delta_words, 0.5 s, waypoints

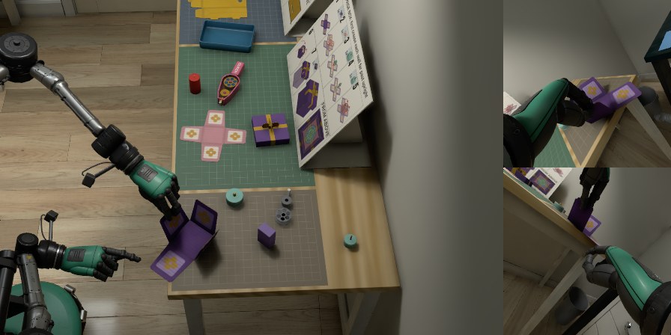R -317 1415 701, 58 81 -4, 81 -58 -7, 0, tips 33 78 95, 29 110 122, 5 40 64, -10 38 59, -22 38 55. L -183 1284 783, 34 91 -23, -74 42 53, 0, tips 14 -40 124, 23 -51 125, 5 -52 126, -10 -43 56, -22 -42 51. Base. Camera 2154, 1 81 58, 100 -1 0

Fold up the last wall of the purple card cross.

R right 0t500500501m500500499r500500500l500500500 L right 15 up 1 away 14 cw 17t503482493i498510495m500509496r500500500l501501500 B500500500
